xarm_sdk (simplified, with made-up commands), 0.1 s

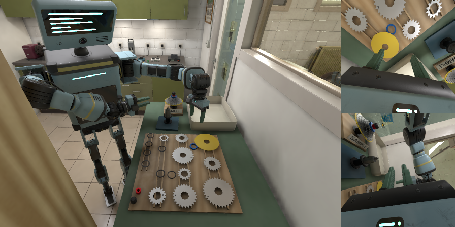R 299 244 236, -1 100 0, -1 0 100, 20. L 530 424 189, 0 1 -100, -100 0 0, 70. Base. Camera 1051 -98 688, -69 46 -55, 55 84 1
right.set_servo_cartesian([298.7, 243.7, 235.8, 89.9, 0.5, -179.3])
right.set_gripper_position(152)
left.set_servo_cartesian([529.6, 423.8, 188.6, 179.8, 0.5, -90.1])
left.set_gripper_position(540)
base.move(0.0, 0.0, 0.0)

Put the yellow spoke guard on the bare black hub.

right.set_servo_cartesian([299.0, 243.5, 235.7, 89.9, 0.5, -179.3])
left.set_servo_cartesian([535.0, 429.1, 188.6, 179.8, 0.5, -88.3])
base.move(0.0, 0.1, 0.0)
